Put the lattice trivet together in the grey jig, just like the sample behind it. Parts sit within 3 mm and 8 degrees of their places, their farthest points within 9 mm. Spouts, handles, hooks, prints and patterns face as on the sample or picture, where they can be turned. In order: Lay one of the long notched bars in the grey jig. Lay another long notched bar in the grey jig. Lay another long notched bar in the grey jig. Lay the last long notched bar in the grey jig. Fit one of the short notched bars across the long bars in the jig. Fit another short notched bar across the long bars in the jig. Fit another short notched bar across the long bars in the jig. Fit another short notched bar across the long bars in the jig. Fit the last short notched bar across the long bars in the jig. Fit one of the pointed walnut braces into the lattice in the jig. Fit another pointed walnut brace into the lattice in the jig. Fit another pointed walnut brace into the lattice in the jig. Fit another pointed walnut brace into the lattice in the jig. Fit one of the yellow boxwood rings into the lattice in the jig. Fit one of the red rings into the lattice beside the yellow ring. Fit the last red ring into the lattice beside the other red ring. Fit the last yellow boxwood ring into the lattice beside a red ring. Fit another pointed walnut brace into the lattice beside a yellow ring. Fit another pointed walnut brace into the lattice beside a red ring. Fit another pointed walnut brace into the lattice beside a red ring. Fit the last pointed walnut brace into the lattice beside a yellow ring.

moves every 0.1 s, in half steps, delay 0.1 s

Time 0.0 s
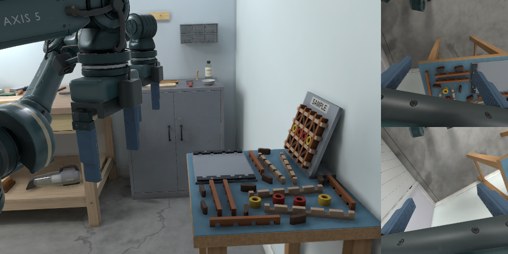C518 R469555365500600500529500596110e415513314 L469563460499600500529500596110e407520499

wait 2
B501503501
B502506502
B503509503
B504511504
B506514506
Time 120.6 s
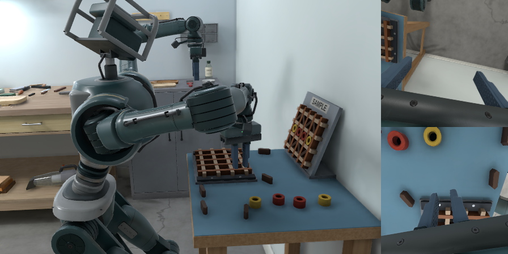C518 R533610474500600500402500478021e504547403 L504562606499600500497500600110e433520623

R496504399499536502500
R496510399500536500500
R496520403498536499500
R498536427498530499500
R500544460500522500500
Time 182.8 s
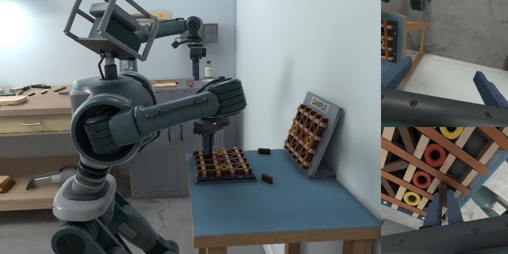C518 R512618530496600503432500427011e520550454 L504563606499600500497500600110e433520623

R498510499494500494500
R498518499e498498512
R500524500498500499500
R500524500
R500518500
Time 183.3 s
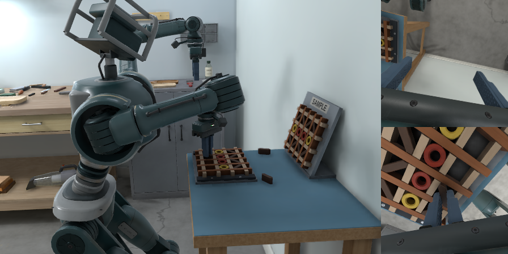C518 R512621530500600500432500427011e520549457 L504563606499600500497500600110e433520623

hold
hold
R500504500500500500510
R500502500
R500500500
R499498497
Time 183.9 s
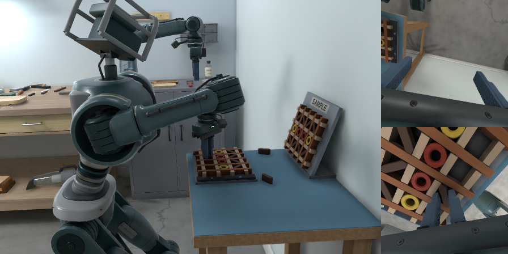C518 R512621530500600500432500427021e520549457 L504563606499600500497500600110e433520623

R499490497
R500482500502500501495
R500484500
R500490500500500500491
R500498500
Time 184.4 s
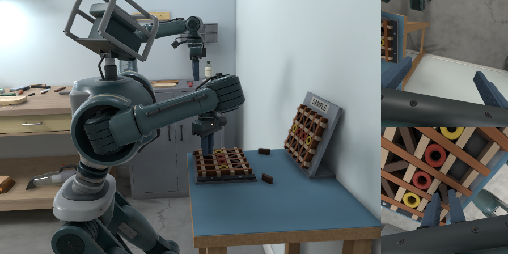C518 R512619530500600501432500427011e520548456 L504562606499600500497500600110e433520623

hold
R500504500
R500506500
R500512500
R500518500
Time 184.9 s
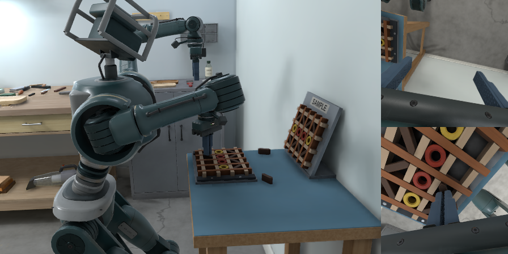C518 R512619530500600500432500427004e520549457 L504563606499600500497500600110e433520623

R500518500
R500518500499500502500
R501518498
R499516497
R499518497
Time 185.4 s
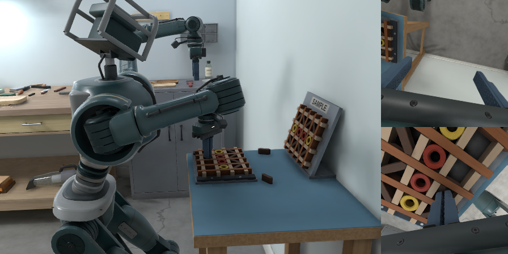C518 R512622530499600501432500427003e520550457 L504562606499600500497500600110e433520623

R499518497497500501500
hold
hold
R499496497
R504472495499500502518
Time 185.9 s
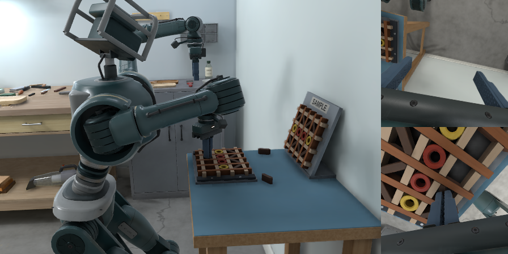C518 R511621530499600500432499427004e520550457 L504563606499600500497500600110e433520623

R524448479500504500500e495470473
R548436460500510500500
R569454442500512500500
R581478433500512500500
R587496429500512500500
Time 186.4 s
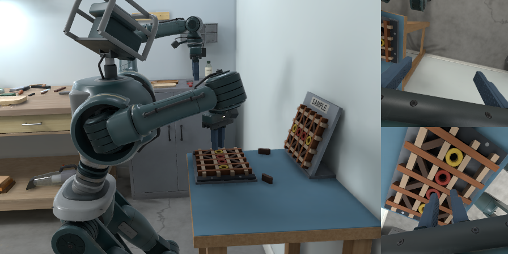C518 R525610519499600500427499432021e519546444 L504563606499600500497500600110e433520623

R587498429500512500500e495504443
R587500427501510498500
R589502430499510497500
R587510429498512499500
R580520435500512500500
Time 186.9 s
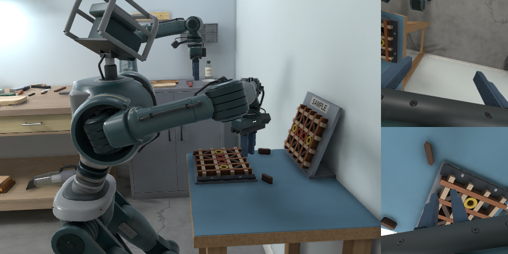C518 R547611500499600500420499440021e518549432 L504562606499600500497500600110e433520623

R560534449500510500500
R539544467501506498500e502522488
R517540487e503512499
R508526496e502508501
R500512500500502500500
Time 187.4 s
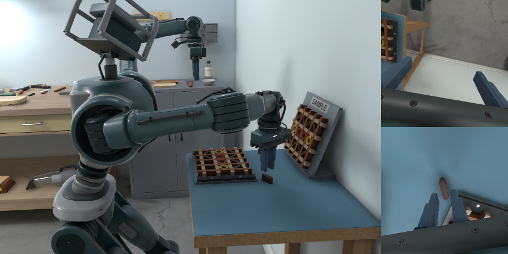C518 R557620492500600500417500444021e518554429 L504563606499600500497500600110e433520623

hold
hold
R499500502
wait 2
R500512500
R500524500498498499500
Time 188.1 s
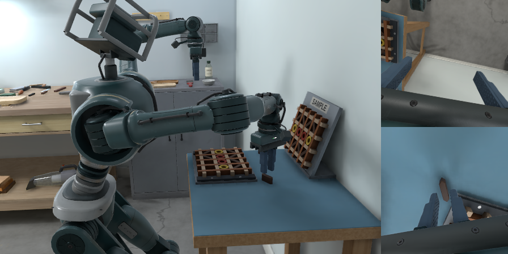C518 R557621492500600500417500445021e519554429 L504563606499600500497500600110e433520623

R500528500
R500522500
R500514500
hold
hold
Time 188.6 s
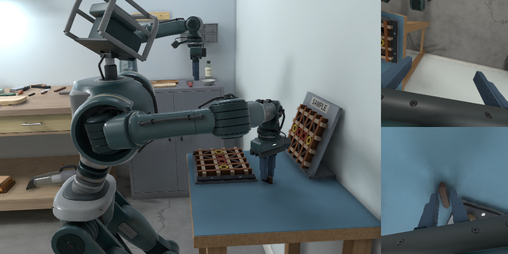C518 R557626492500600499417500444021e519557429 L504563606499600500497500600110e433520623

R499500502500500500479
hold
hold
hold
hold
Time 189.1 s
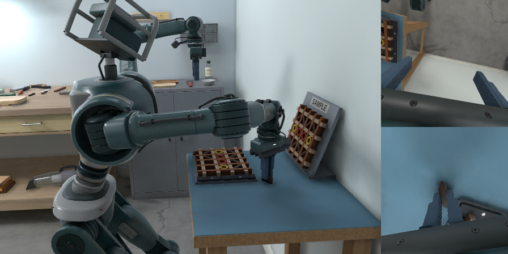C518 R556626493500600499417500444011e519557429 L504563606499600500497500600110e433520623

hold
R500474500
R500448500500504500500
R492438504500516500500
R482450509499530502500e493466502
R469462516499538502500
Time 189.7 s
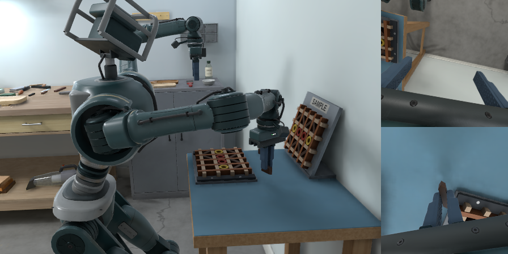C518 R555615493500600500412499453011e518551429 L504562606499600500497500600110e433520623

R460472524497538501500
R454482528497538501500
R451490529497538501500
R451496529497540501500
R451498529497540501500e498482516
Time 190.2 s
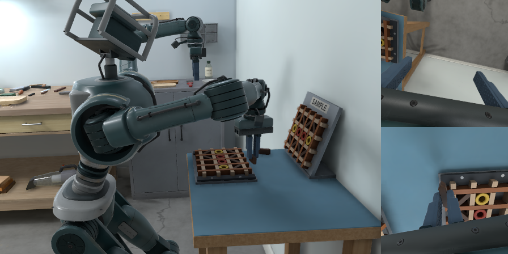C518 R543611500499600498401498486011e517546432 L504563606499600500497500600110e433520623

R451500529499538502500e498480518
R450500527499538502500
R450500527497540501500
R451502529497540501500
R451500529498540499500
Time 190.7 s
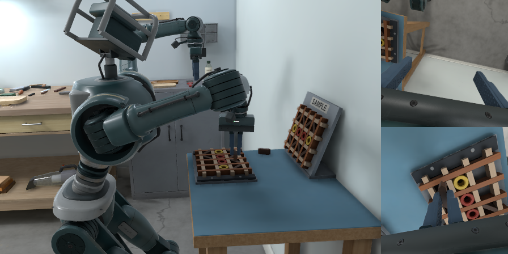C518 R531611508497600497402497521011e517542437 L504563606499600500497500600110e433520623

R451500529498538499500
R452502528497538501500
R451504529497538501500e494480534
R451508529497538501500
R453510526496538499500
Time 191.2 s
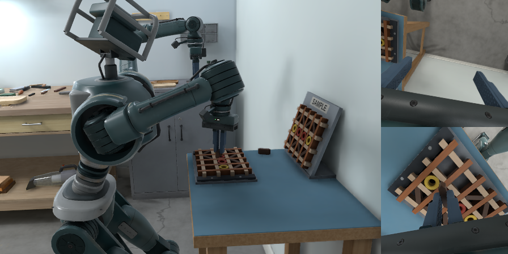C518 R518611515495600496415498553011e516537445 L504563606499600500497500600110e433520623

R463516521498534499500
R476520515498526499500
R489522507499514502500
R495518502
R500512500
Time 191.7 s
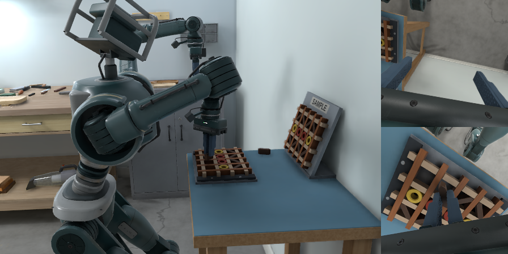C518 R512616519494600495427499568011e516538450 L504563606499600500497500600110e433520623

R501506498
R501502498
hold
hold
R500504500500502500500
R500508500
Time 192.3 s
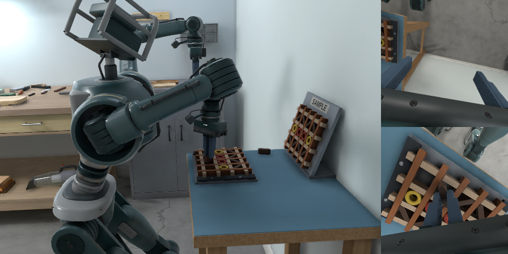C518 R512617518494600495427499569011e517538450 L504563606499600500497500600110e433520623

R501508503501500498500
R503504503501500496500
R501502503505500493500
R500502500509500493500
R499508497508500494500
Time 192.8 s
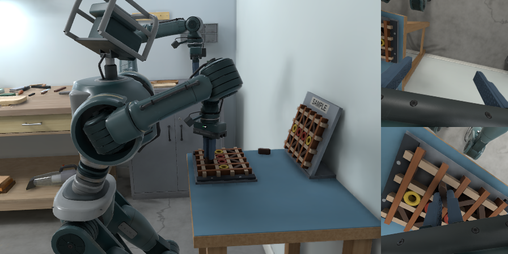C518 R512618519498600498427500569011e516538449 L504563606499600500497500600110e433520623

R499516497
R499522497
R500522500
R500516500
hold
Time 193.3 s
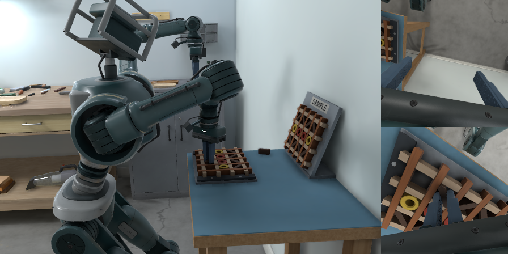C518 R512622519499600500427499569011e517539449 L504562606499600500497500600110e433520623

hold
R500504500498500499510
R500502500
R501500498e497494503
R501498496e497492501
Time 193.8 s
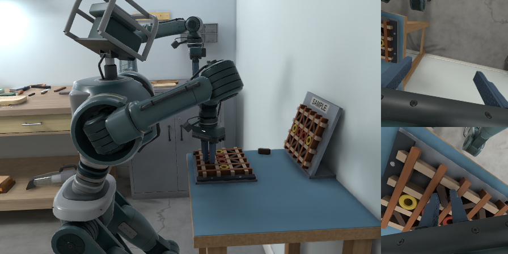C518 R512621519500600500427499569020e517539449 L504563606499600500497500600110e433520623

R501488496e496490499
R498482499500500500495e496488494
R498484499
R498492499500500500491
hold
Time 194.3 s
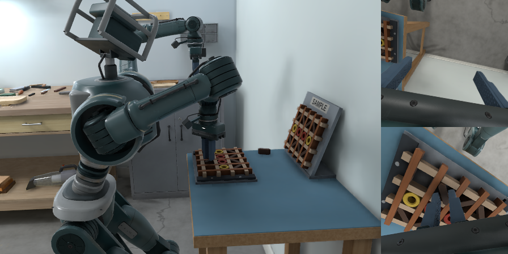C518 R512619518500600500428500569007e516537448 L504563606499600500497500600110e433520623

R500502500
R500504500
R500506500
R500512500
R500518500
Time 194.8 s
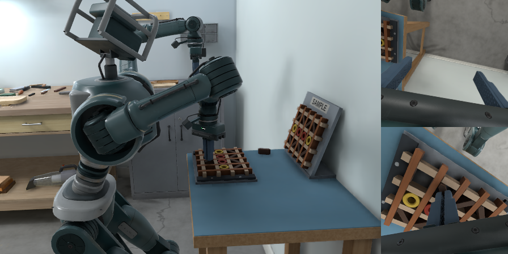C518 R512620518500600500428500569004e516537448 L504563606499600500497500600110e433520623

R500518500
R501516498
R501514498499500502500
R501516498
hold
